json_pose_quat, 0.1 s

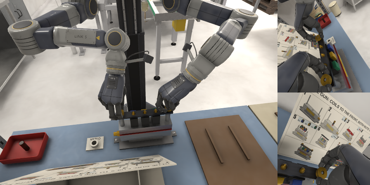R 531 -86 1030, 0 0 -100, 95 -32 0, 19, tips 14 29 124, 23 63 125, 6 64 125, -10 42 56, -22 41 51. L 532 86 1030, 0 0 -100, -16 99 0, 18, tips 15 -30 124, 24 -63 126, 6 -63 125, -10 -43 56, -22 -42 51. Base. Camera 920 -44 1483, -72 5 -69, 11 99 -4
{"right": {"position": [0.531, -0.086, 1.030], "rotation": [0.000, 0.812, 0.583, 0.002], "gripper": 0.019, "thumb": [0.014, 0.029, 0.124], "index": [0.023, 0.063, 0.125], "middle": [0.006, 0.064, 0.125], "ring": [-0.010, 0.042, 0.056], "little": [-0.022, 0.041, 0.051]}, "left": {"position": [0.532, 0.086, 1.030], "rotation": [0.001, 0.080, -0.997, 0.000], "gripper": 0.018, "thumb": [0.015, -0.030, 0.124], "index": [0.024, -0.063, 0.126], "middle": [0.006, -0.063, 0.125], "ring": [-0.010, -0.043, 0.056], "little": [-0.022, -0.042, 0.051]}, "base": [0.000, 0.000, 0.000]}

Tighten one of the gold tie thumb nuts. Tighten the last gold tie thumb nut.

{"right": {"position": [0.532, -0.087, 1.030], "rotation": [-0.001, 0.923, 0.386, -0.003], "gripper": 0.004, "thumb": [0.017, 0.051, 0.117], "index": [0.022, 0.054, 0.122], "middle": [0.006, 0.053, 0.121], "little": [-0.021, 0.041, 0.051]}, "left": {"rotation": [0.001, -0.147, -0.989, 0.000], "gripper": 0.003, "thumb": [0.017, -0.054, 0.115], "index": [0.022, -0.048, 0.121], "middle": [0.006, -0.053, 0.121], "ring": [-0.010, -0.044, 0.056], "little": [-0.022, -0.042, 0.050]}}
